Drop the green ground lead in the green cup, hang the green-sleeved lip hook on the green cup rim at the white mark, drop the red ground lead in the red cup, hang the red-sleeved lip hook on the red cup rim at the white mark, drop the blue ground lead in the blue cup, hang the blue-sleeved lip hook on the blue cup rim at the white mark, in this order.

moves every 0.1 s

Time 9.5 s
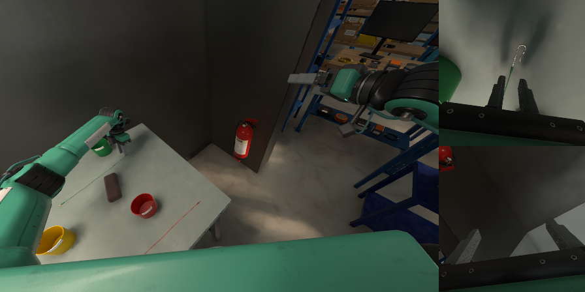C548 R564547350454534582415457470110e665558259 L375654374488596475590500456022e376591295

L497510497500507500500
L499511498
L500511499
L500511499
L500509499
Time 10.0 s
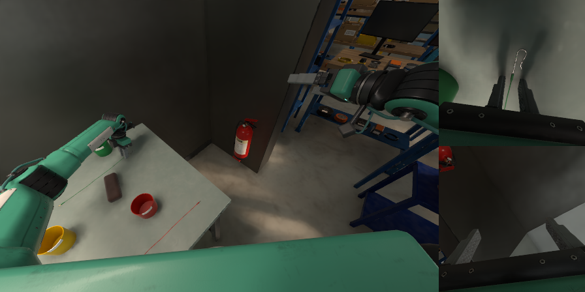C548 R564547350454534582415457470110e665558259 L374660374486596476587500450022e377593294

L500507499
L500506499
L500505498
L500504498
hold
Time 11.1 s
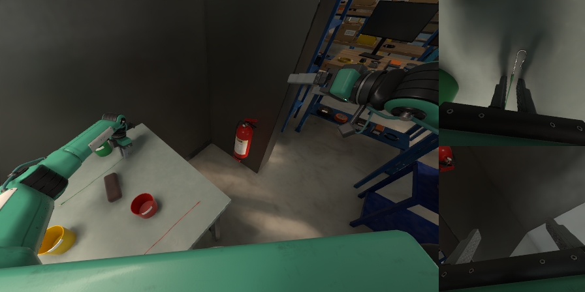C548 R564547350454534582415457470110e664558260 L374660374486596476587500451016e377593295

L501502499500500500496
hold
L502502498500500499497
L501502498500500499497
hold
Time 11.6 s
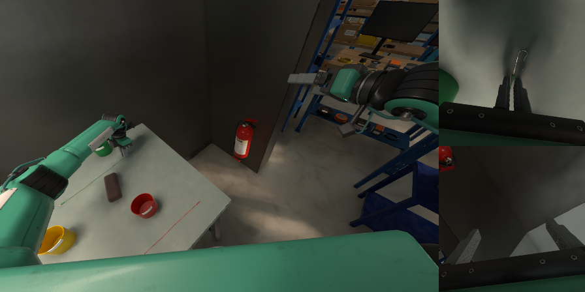C548 R564547350454534582415457470110e664558260 L374660374487596476587500451007e377593295

L501502498500500500497
hold
hold
hold
L500496498
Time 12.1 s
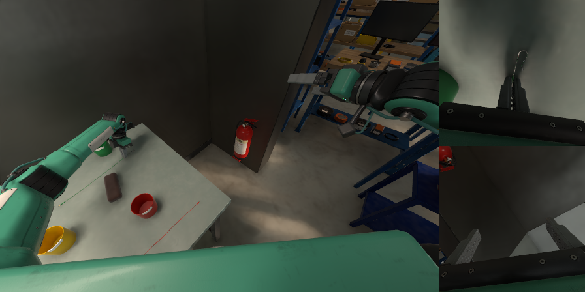C548 R564547350454534582415457470110e664558260 L374660374486596476587500451003e377593295

L500488499500501499500
L499474499501501498500
R499499498500500500460 L500461499502501496500
R496498499498501501460 L500452499504502494500
R492497500496501501460 L500447499505504491500
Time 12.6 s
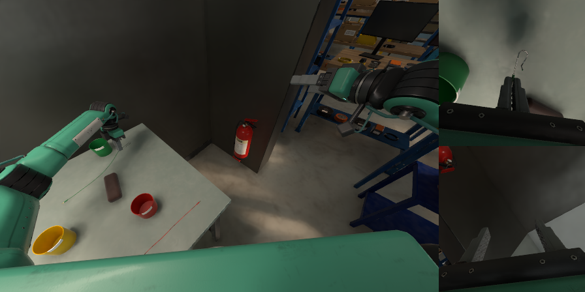C548 R563547350454535582415456472069e664559261 L374643374492598481585496448003e372588292

R483497503492502502460 L499444500507505489500
R475495506487504503470 L499445500508505487500
R465493508482505504500 L499445500509506487500
R458492509479506504500 L499446500509506487500
R454491509477507505500 L499444499510506487500
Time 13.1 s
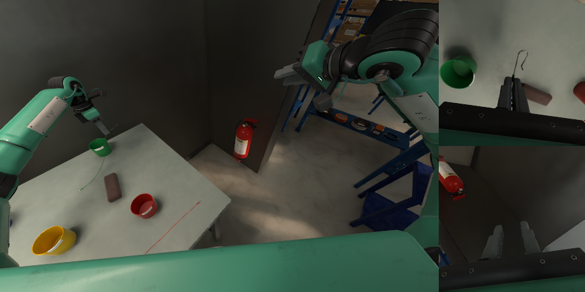C548 R547544354458555572417445493030e648566296 L374613374514599496577487438003e363579285

R453491508477507505500e443482566 L500444498510506487500
R454491508477507505500 L505444498511506488500e495490497
R456490509477507505500 L511444498511505489500e495487497
R456491510476507505500 L519444498511505489500e494483496
R455491511477507505500 L525444497511505488500
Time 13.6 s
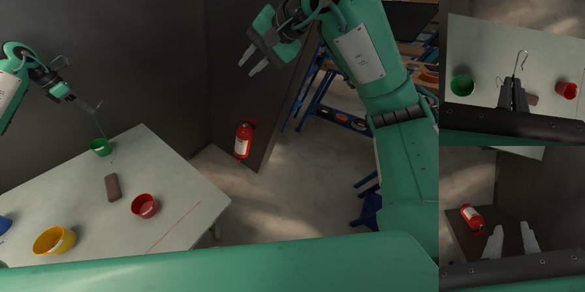C548 R522540360459578547424443529030e619555324 L379584374535593513567485427003e359571280

R455492511477507505500 L533445497511506488500
R456491511477507506500e455481519 L539445496512505489500
R457491511477507506500e461476513 L547450496513505490500
R458490510477507506500 L553457495513505490500
R457490511477507506500 L559469495513505489500
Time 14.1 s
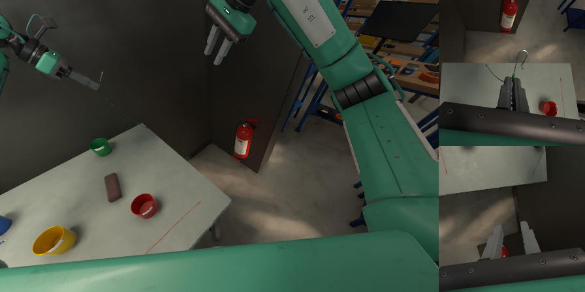C548 R498535367455588515435456561030e594545334 L402559372554579529557491418003e358569281

R456491512478507506500 L560482495513504489500
R455492513478507506500 L559492495513504490500
R456492512478507506500 L556497495514504490500
R459493510479507505500 L549500496514503491500
R460495507481506505500 L544500496513502492500
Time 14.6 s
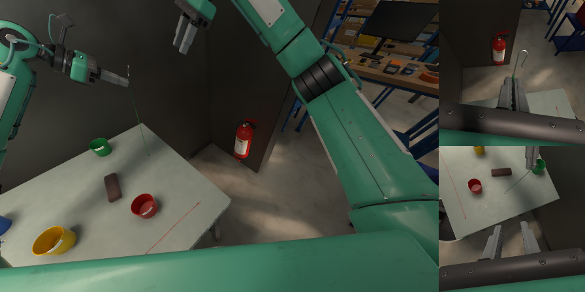C548 R474531373447584485447481582030e567539337 L431556370568560542551502414003e360578280

R463500503486505504500 L536499496510502493500
R466504499490504504500 L529499497508502494500
R470508494495502502500 L521499498505501497500
R474511491498501501500 L515500498503500498500
R479510490 L509499498
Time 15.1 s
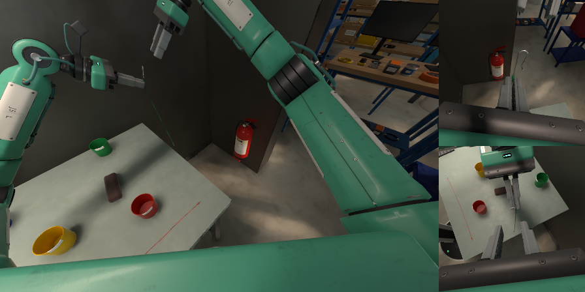C548 R457535372443579476451491587030e551539335 L443556369573550546550508414003e362583280

R484509491
R490506493 L502499499
R494503495
hold
hold
